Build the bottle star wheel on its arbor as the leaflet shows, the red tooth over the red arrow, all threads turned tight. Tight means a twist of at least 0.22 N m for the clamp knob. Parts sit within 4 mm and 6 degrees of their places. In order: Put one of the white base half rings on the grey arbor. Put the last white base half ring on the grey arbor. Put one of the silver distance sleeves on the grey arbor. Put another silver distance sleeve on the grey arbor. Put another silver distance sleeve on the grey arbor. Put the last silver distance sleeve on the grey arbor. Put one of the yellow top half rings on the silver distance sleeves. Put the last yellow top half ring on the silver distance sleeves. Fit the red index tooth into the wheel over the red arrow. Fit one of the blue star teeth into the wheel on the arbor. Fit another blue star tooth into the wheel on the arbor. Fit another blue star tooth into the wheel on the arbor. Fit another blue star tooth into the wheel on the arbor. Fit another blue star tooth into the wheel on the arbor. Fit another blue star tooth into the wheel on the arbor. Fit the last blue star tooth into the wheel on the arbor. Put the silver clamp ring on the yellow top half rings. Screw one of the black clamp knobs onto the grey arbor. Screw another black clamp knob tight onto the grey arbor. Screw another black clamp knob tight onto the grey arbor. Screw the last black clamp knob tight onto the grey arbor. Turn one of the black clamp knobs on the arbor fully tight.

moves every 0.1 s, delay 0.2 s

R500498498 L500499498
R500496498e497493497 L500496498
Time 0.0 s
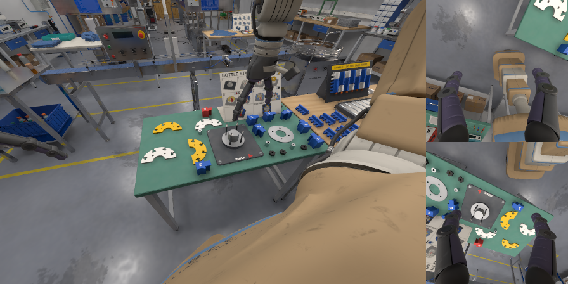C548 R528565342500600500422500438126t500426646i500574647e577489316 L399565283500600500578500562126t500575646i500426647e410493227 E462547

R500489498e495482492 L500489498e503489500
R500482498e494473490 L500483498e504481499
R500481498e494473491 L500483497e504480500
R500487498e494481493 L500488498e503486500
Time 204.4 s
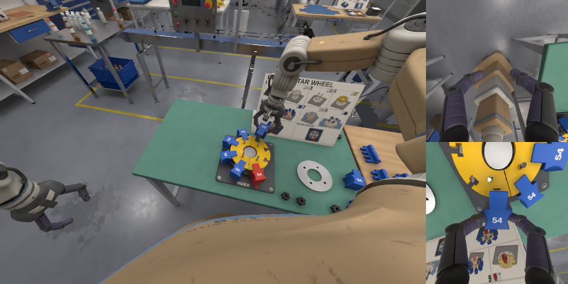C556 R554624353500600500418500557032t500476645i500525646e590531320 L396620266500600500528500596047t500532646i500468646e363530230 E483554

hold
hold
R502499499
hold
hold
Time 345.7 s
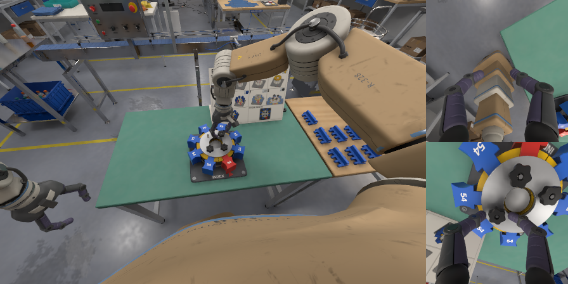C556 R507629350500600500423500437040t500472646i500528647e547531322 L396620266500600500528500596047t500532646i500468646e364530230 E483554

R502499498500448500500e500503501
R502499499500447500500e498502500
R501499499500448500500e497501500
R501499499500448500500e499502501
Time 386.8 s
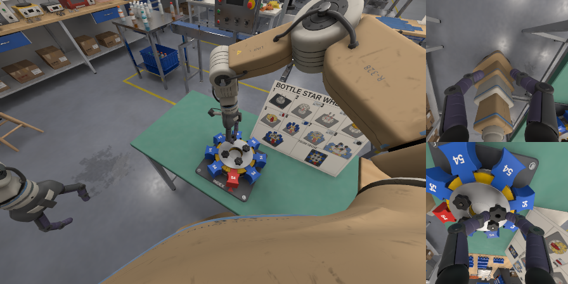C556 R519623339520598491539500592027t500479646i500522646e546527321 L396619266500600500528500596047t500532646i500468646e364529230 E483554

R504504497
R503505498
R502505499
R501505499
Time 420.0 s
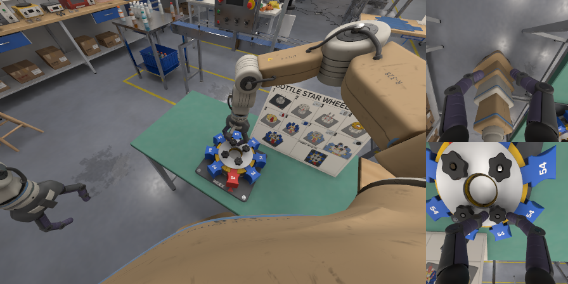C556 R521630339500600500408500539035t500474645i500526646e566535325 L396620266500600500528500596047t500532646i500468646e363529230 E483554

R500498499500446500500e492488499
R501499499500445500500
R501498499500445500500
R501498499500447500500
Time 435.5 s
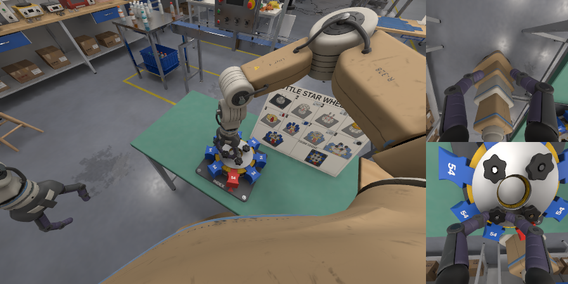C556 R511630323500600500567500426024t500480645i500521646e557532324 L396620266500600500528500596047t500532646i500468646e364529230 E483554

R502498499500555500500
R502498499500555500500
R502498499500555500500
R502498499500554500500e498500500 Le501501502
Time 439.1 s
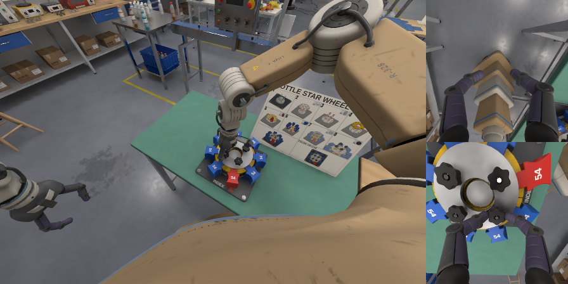C556 R511630323500600500450500413027t500478645i500521646e555528324 L396619267500600500528500596047t500532646i500468646e363529230 E483554

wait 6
R501498499501509500500
R502498499501518500500
R502498499500521500500t500530486i500457475
R501498499500518500500t500524490i500464482
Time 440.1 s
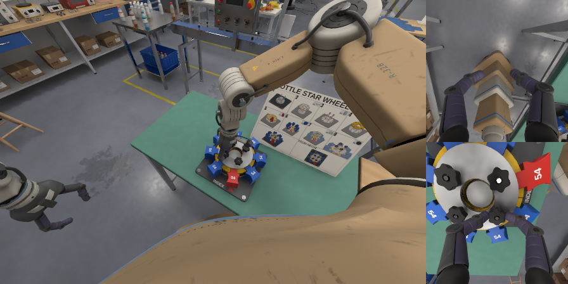C556 R511630323500600500446500416026t500479645i500521646e555528324 L396619267500600500528500596047t500532646i500468646e363529231 E483554

R501498499500514500500t500518494i500471488
R502498499500510500500t500519493i500470487
Rt500523490i500465483
Rt500526488i500461479
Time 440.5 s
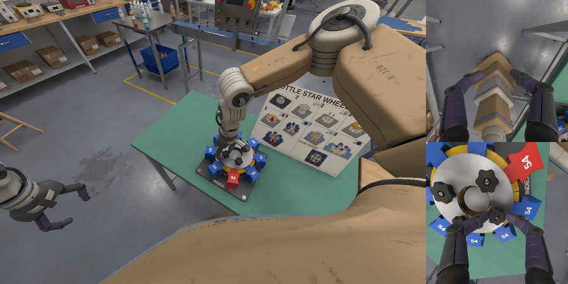C556 R511630323500600500426500433026t500478645i500521646e556530324 L396619267500600500528500596047t500532646i500468646e364529230 E483554

Rt500529486i500457475
Rt500532483i500454471
R502498499500503500500
R502498499500513500500
R501498498500523500500t500531484
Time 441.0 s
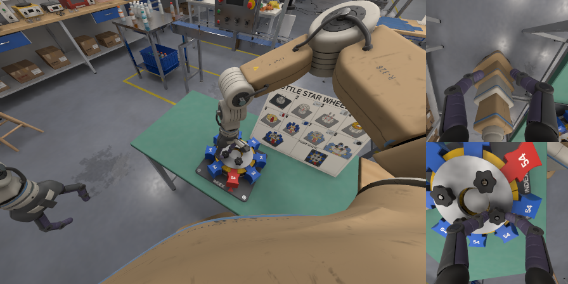C556 R511630323500600500423500436026t500479645i500521646e556530324 L396619266500600500528500596047t500532646i500468646e364529230 E483554

R501498499500528500500
R501498499501529500500
R501498499501530500500e499503500
R501498499500529501500
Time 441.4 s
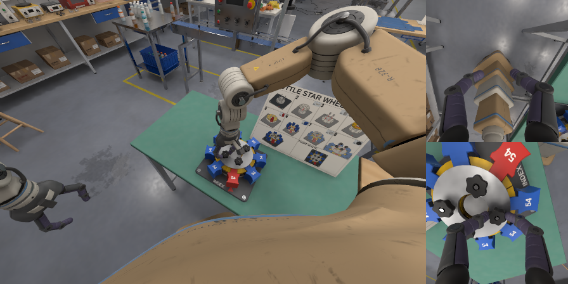C556 R511630323500600499408500460025t500480645i500521646e557532324 L396619266500600500528500596047t500532646i500468646e364529230 E483554

R501498499500525500500
R501499499500520500500
R501499499500515500500
R501498499500510500500
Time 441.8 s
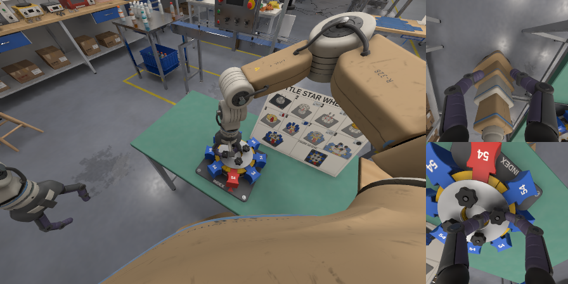C556 R511630323500600500400500500024t500480645i500521646e557533324 L396620266500600500528500596047t500532646i500468646e364529230 E483554

hold
hold
Rt500524489i500463481
Rt500508497i500486495
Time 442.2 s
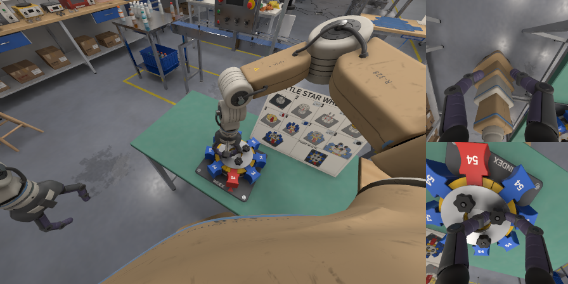C556 R511630322500600500401500514024t500480645i500521646e558534325 L396620266500600500528500596047t500532646i500468646e364529230 E483554

Rt500499500i500501500
Rt500497500i500503500
Rt500496500i500504500
hold
Ri500502500
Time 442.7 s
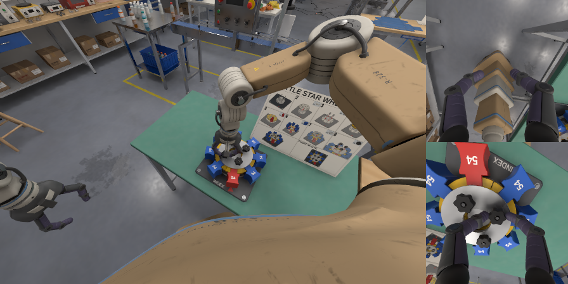C556 R511629323500600500401500515030t500477645i500524646e558534325 L396620267500600500528500596047t500532646i500468646e364529230 E483554

Rt500498500i500502500
Rt500498501i500502500
R502499500500495500500t500498501
R502499501500487500500t500498501
R501499501500474501500
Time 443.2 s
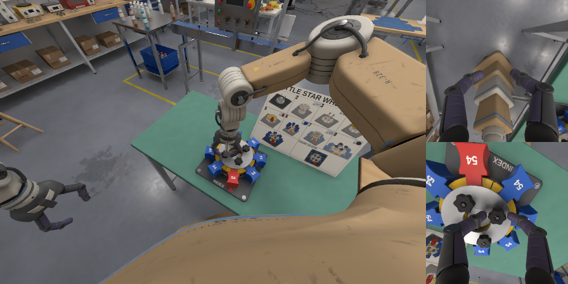C556 R511630323500600500401500515037t500473645i500527646e558534325 L396620267500600500528500596047t500532646i500468646e364529230 E483554

R501499499500462500500e495491499
R502499499500457500500
R501498499500455500500
R501499499500455500500
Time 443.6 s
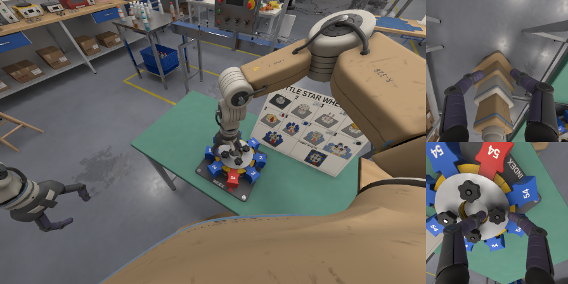C556 R511630323501600500404500471039t500472646i500527646e557533324 L396620267500600500528500596047t500532646i500468646e364529230 E483554

R501499499500455500500
R502499499500455500500e495491498
R501498499500457501500t500506500i500495500
R501498499500472501500t500503499i500496499
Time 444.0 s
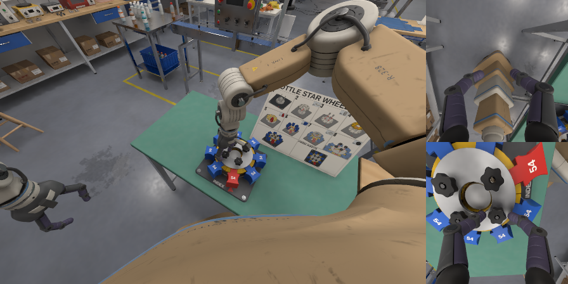C556 R511630323501600500443500418039t500472646i500527646e555530324 L396620267500600500528500596047t500532646i500468646e364529231 E483554

R502499499500486500500t500514496i500480494
Rt500505500i500496500
Rt500501500
Rt500513495i500481493
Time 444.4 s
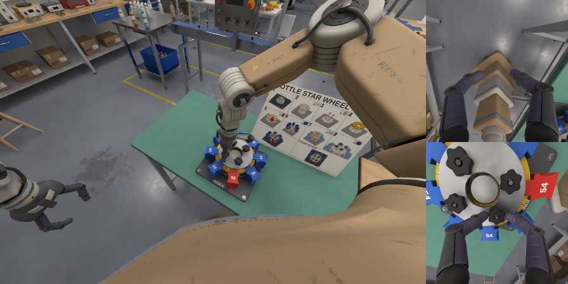C556 R511630323500600500477500403027t500477645i500521645e554527323 L396619267500600500528500596047t500532646i500468646e364529230 E483554

R501499499t500526488i500463481
Rt500532483i500456472
Rt500531484i500457473
Rt500532483i500456472
Rt500532484i500456473
hold
R501498499500505500500
R502498499500511500500
R502498499500511500500
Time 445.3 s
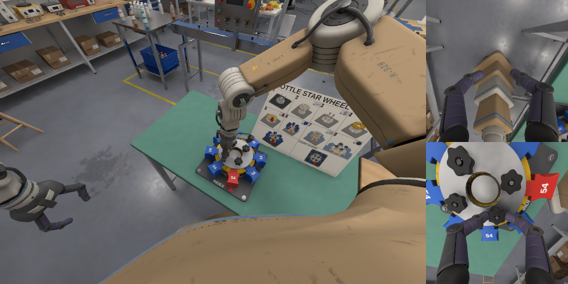C556 R511630323500600500477500403025t500479645i500520645e554527323 L396619266500600500528500596047t500532646i500468646e364529230 E483554

R502498499500509500500
R502498499501506500500
hold
hold
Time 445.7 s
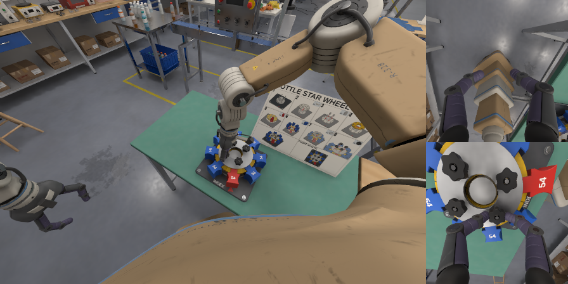C556 R511630323500600500464500407025t500479645i500520645e555527323 L396619266500600500528500596047t500532646i500468646e364529230 E483554

Rt500525489i500464482
Rt500509497i500487496
Rt500499500i500501500
Rt500497500i500503500
Rt500497500i500503500
R501499499t500498500
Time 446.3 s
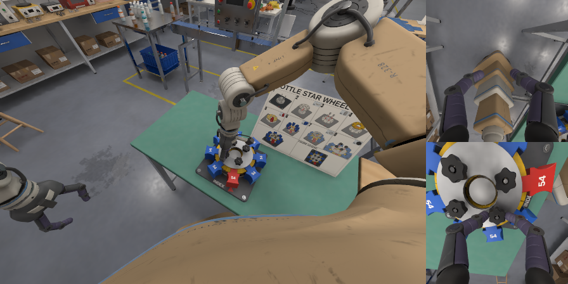C556 R511629323500600500463500407029t500477645i500522646e555527323 L396619266500600500528500596047t500532646i500468646e364529230 E483554

hold
Rt500499500i500502500
R501498499t500498500
R501491499t500498501i500503501
R502482499t500498501
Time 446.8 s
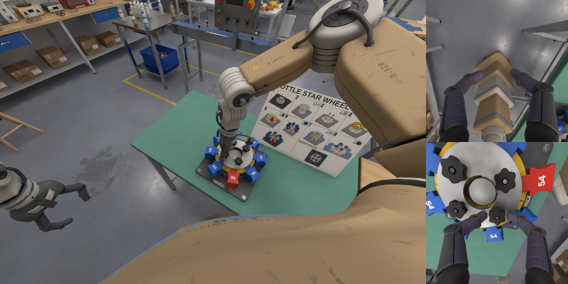C556 R511629323501600500462501408034t500474645i500525646e555527323 L396620267500600500528500596047t500532646i500468646e364529230 E483554

R504478499500501501500
R510478499499502500500t500499500
R524479500499505500500e521484497
R536480500500508500500
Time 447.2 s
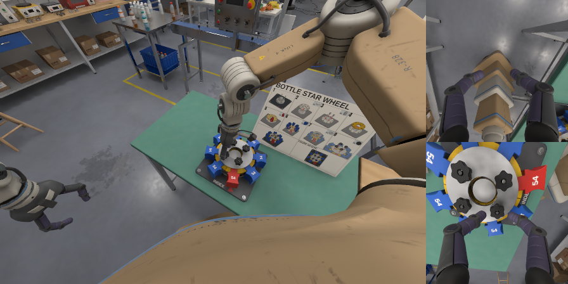C556 R512622323500600500461500408039t500472646i500527647e557524323 L396620267500600500528500596047t500532646i500468646e364529230 E483554

R547479500500511500500
R553477500500512500500
R556476501500513500500
R555476501499513499500
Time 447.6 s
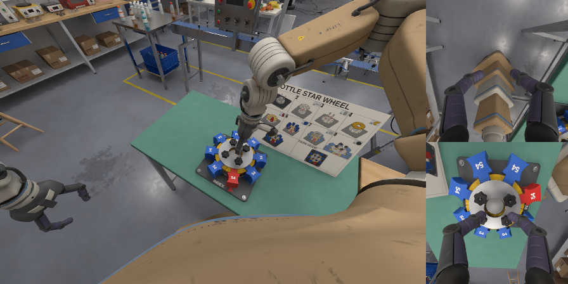C556 R528614324500600500449500414039t500472646i500528647e572517321 L396619267500600500528500596047t500532646i500468646e364529230 E483554

R552477500499512499500e547492477
R549478500499511499500e543495475
R539483500500509499500e533498479
R528488499500507499500
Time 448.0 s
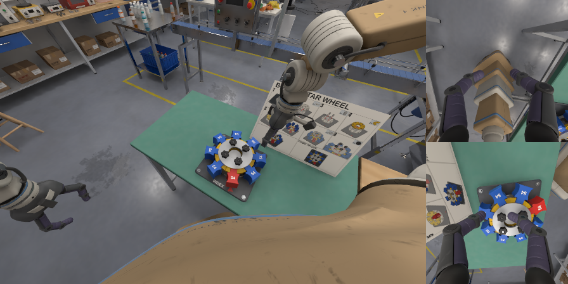C556 R551604325499600500434500425039t500471646i500528647e596513313 L396620267500600500528500596047t500532646i500468646e363529230 E483554

R515493499
hold
hold
hold
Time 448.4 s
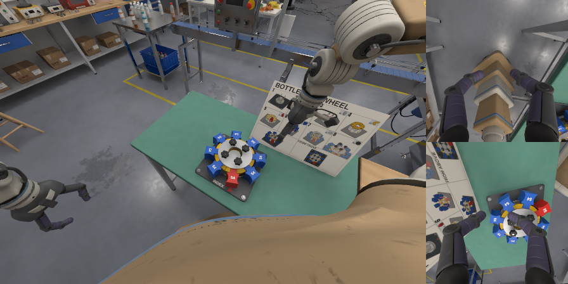C556 R560600325499600500428500430039t500471646i500528647e608513306 L396620267500600500528500596047t500532646i500468646e363529231 E483554

hold
hold
hold
hold
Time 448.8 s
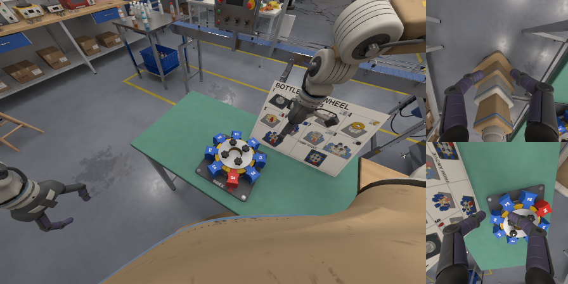C556 R561600325500600500428500430039t500471646i500528647e607513306 L396620267500600500528500596047t500532646i500468646e363529231 E483554

hold
hold
hold
hold
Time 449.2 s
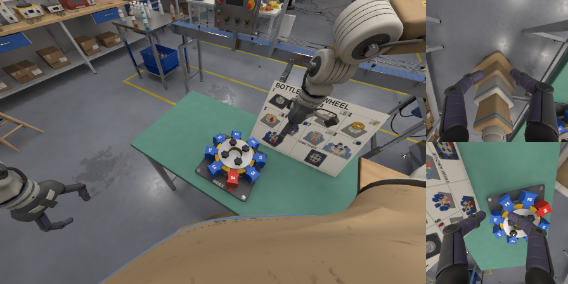C556 R560600325500600500428500430039t500471646i500528647e607513306 L396620267500600500528500596047t500532646i500468646e363529231 E483554

hold
hold
hold
hold
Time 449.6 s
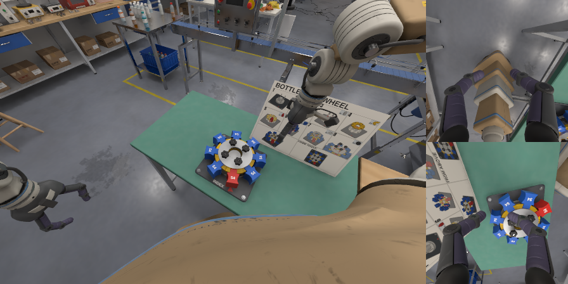C556 R560600325500600500428500430039t500471646i500528647e607513306 L396620267500600500528500596047t500532646i500468646e363529231 E483554

done
